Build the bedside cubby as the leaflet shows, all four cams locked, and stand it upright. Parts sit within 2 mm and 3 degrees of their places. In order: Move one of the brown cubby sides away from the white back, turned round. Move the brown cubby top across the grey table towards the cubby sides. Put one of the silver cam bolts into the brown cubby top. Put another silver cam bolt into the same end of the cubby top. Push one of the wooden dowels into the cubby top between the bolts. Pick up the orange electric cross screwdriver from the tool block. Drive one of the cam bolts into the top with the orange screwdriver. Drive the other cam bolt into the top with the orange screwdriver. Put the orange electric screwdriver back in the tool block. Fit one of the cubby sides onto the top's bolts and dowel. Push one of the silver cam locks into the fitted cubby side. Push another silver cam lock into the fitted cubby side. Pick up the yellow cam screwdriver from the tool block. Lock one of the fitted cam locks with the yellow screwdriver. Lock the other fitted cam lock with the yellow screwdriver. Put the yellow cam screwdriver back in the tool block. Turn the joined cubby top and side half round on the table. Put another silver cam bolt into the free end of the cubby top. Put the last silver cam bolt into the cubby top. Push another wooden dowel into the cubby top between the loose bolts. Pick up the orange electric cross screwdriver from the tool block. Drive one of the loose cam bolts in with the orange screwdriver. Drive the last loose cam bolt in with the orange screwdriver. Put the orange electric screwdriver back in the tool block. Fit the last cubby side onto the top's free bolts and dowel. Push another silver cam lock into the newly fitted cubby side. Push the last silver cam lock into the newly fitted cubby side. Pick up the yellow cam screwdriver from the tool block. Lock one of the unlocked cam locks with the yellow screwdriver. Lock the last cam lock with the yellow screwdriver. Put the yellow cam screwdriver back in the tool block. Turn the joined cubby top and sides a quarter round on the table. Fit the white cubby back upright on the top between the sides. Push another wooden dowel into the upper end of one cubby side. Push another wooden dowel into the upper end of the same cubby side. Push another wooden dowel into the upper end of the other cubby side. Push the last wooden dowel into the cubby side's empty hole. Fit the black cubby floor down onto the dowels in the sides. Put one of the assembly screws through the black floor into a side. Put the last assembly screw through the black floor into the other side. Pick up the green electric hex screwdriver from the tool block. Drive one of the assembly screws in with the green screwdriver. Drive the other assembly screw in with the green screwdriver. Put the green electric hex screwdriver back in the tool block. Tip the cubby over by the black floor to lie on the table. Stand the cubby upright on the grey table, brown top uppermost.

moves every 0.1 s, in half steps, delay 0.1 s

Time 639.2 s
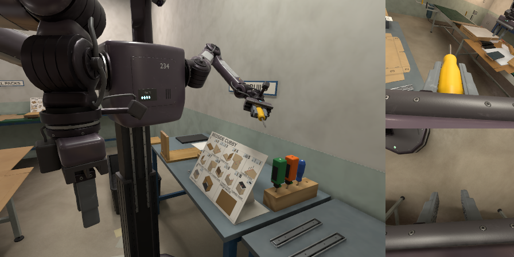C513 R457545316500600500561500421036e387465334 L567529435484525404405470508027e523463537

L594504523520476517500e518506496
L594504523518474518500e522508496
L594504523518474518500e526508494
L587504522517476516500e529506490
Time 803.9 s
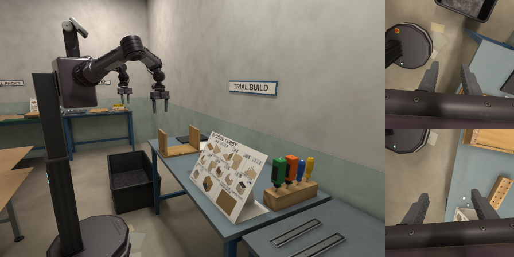C513 R449545559500600500578500563070e430460489 L358545672500600500578500563036e285461670

hold
hold
hold
hold
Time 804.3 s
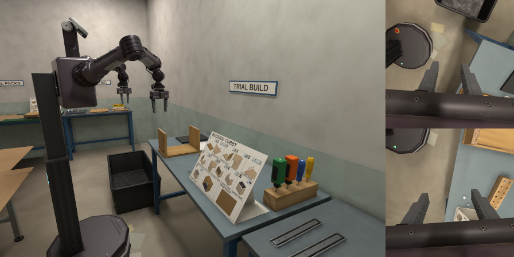C513 R448545559500600500578500563070e430460488 L357545671501600500578499563036e284461670

hold
R509518490500494500460
R521540482500486500500
R533562473500476500500
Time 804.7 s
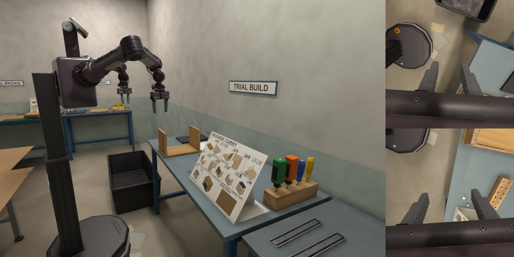C513 R450548557500600500576500565070e430462488 L357545672500600500578500563036e284461670

R545580467500470500500
R551588467502468499500e513542497
R551588465502468499500e515556497
R547588464500468498500e515566497
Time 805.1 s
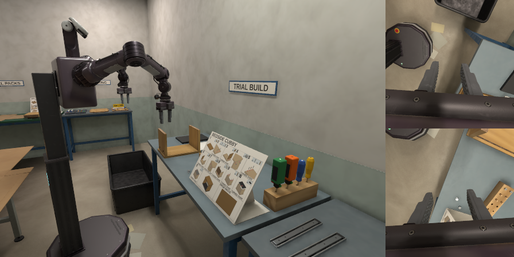C513 R458563552499600500561500579048e432468487 L357545672500600500578500563036e284461670

R547588464500468498500e513562505
R547586464500468498500e510552509
R547586466500468498500e511548515
R547586468500468498500e512550521
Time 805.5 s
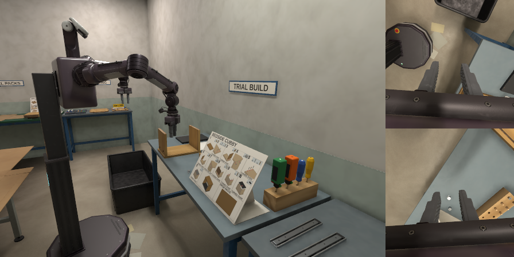C513 R470583544500600500540500592030e435481487 L357545671500600500578500563036e284462670

R548586468500468498500
R548588468500468500500
R548586468502468500500
R548586468502468499500e505560548
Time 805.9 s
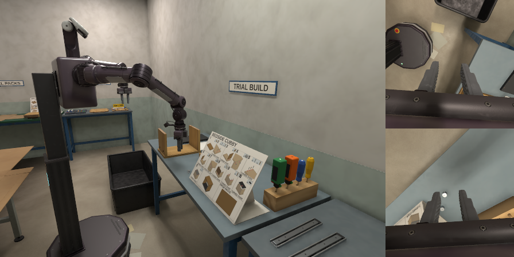C513 R481603537499600499517501599030e437491493 L357545671500600500578500563036e284461670

R547582468500470498500
R535568473500474498500
R526546484500482498500e494554544
R512522491500492498500
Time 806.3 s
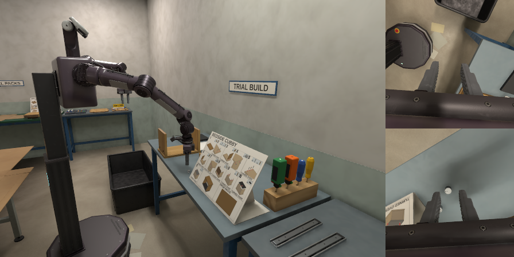C513 R492623529499600500493500600030e437507505 L357545671500600500578500563036e284461670

hold
hold
hold
R496498501500500500500
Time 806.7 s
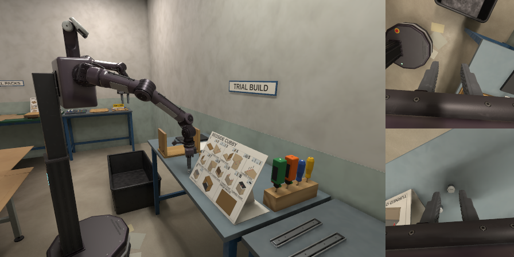C513 R493625529500600500491500600030e437508506 L357545671500600500578500563036e284461670

hold
R498502500
R498510501
R496518501
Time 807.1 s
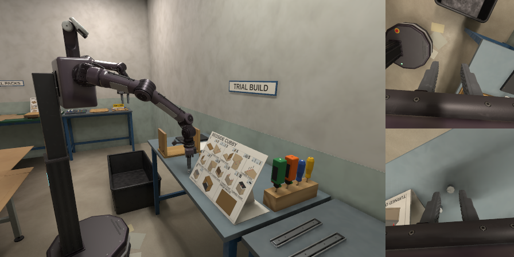C513 R493625529500600500491500600030e437508506 L357545672500600500578500563036e284461670

R494522501500498500500
R496522501
R496522501
R498514501
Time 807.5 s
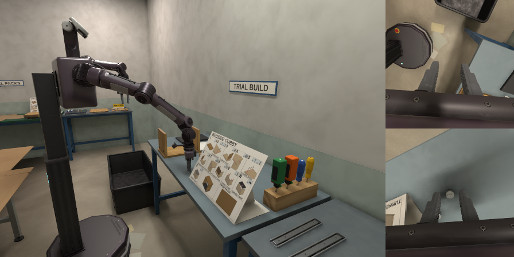C513 R493630529499600500490500599030e436512510 L357545671500600500578500563036e284461670

R496506499
hold
hold
R496496499500500498470
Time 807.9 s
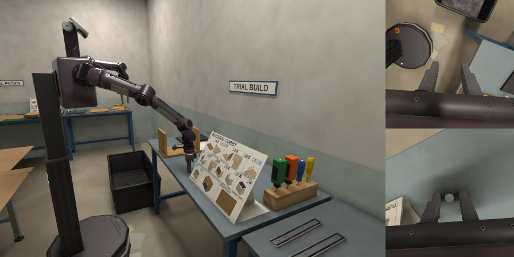C513 R493632529500600500490500599030e435515512 L357545672500600500578500563036e284461670

hold
R496496499500500500500
hold
hold
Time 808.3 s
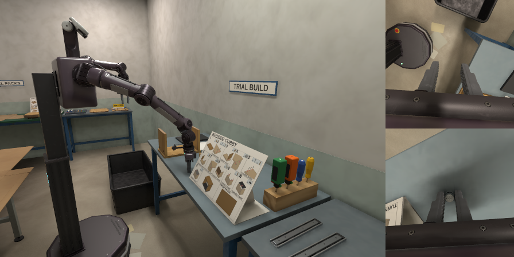C513 R493632529500600500490500599013e435514511 L357545671500600500578500563036e284461670

hold
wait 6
R496482499
R494466501
R486446507502502499500
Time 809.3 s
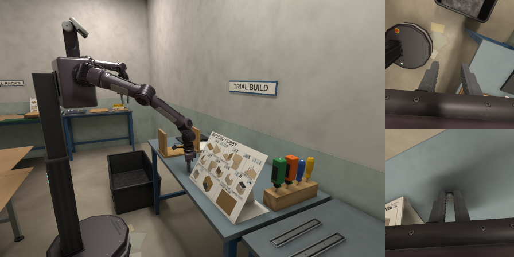C513 R493631529500600500490500599012e436513510 L357545672500600500578500563036e284461670

R472438516507506496500
R445460534516512491500
R422490554524516487500
R413502566528516484500
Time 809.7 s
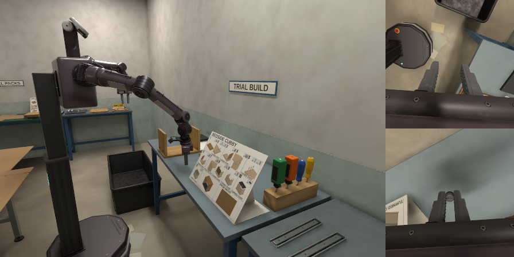C513 R486621534504600506495494600012e436503495 L357545671500600500578500563036e284461670

R412502568529516482500
R413502566528518484500e482504461
R411502566528518484500e487508476
R411502564528518484500
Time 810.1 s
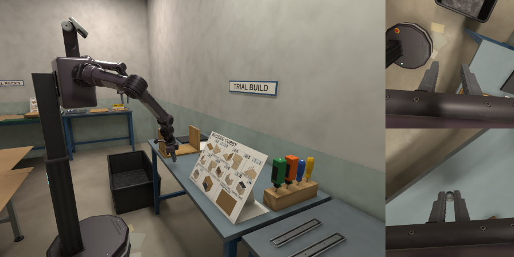C513 R468621548519595525506474596012e431503481 L357545671500600500578500563036e284461670

R412502562528518484500
R414500562528518484500
R414500562529516482500
R416500561529516482500e501552539
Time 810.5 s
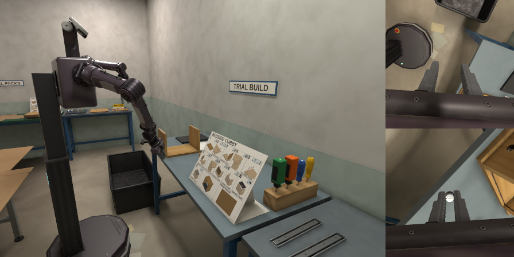C513 R449622562534585540515453587012e429508479 L357545671500600500578500563036e284461670

R420500560529518482500
R432498556529520482500
R442500548529520482500
R456498541529518482500
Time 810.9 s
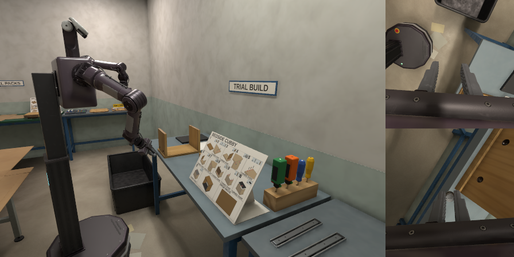C513 R431622575551570551518434573012e428522490 L357545672500600500578500563036e284461670

R467498535529518482500e452586557
R478498532529520482500e439584543
R488498526529520482500e431576531
R502498519529518482500e428566520
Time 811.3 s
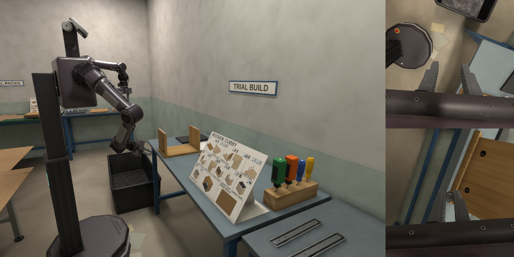C513 R423623583566551555518418554012e418541502 L357545672500600500578500563036e284461670

R511500513529518482500e425560513
R518500510529520482500e425552515
R521500509528520484500e421546521
R523500507526518484500e420538527
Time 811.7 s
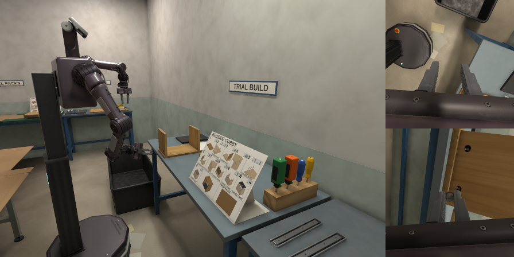C513 R426623588581527552512405530012e397556507 L357545672500600500578500563036e284461670

R523500505527518482500e413536537
R525500506529518482500e403530554
R527502506526518486500e403520572
R535502508516512491500e439506570
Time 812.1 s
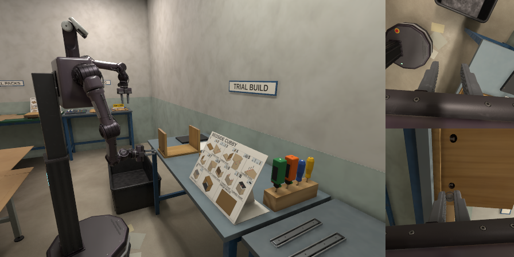C513 R431623589589507545503401511012e382562514 L357545672500600500578500563036e284461670

R542502514507506496500e481496555
R544500514e501494539
R532500512e507494524
R516498504e506496512
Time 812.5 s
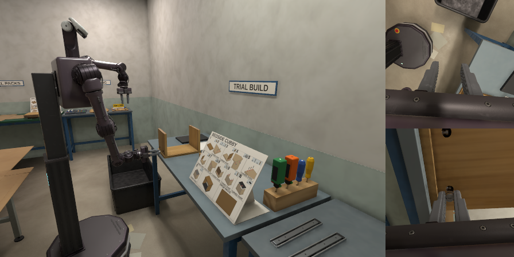C513 R439624593592500540498400503012e374562526 L357545672500600500578500563036e285461670

R504498501e503498505
Re501498502
hold
hold
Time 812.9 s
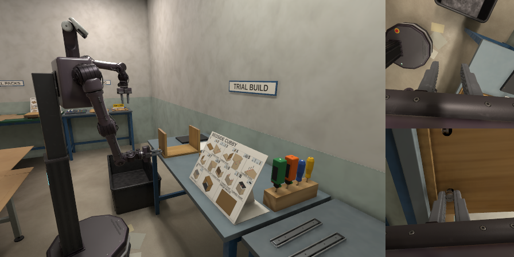C513 R441624593592500540498400503012e375562527 L357545672500600500578500563036e284461670

hold
R503498497
R503498497
hold
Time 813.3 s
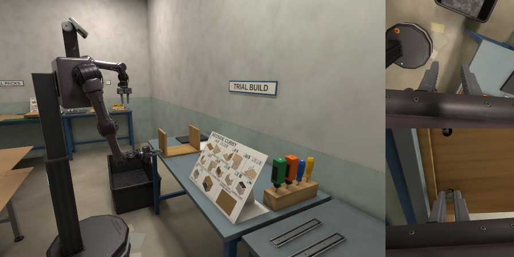C513 R442624593592500540498400503012e375562528 L357545672500600500578500563036e284461670

hold
R504498499501500502500
R508496502503500503500
R510496502
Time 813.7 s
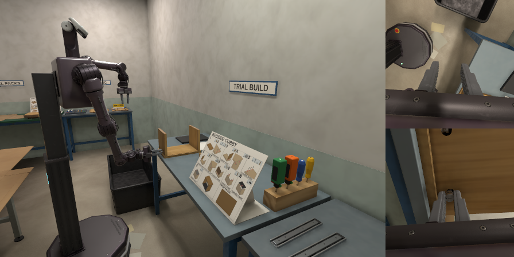C513 R442624594592500540499400502012e375562527 L357545672500600500578500563036e284461670

R508498500
R506498499
R506498501
hold
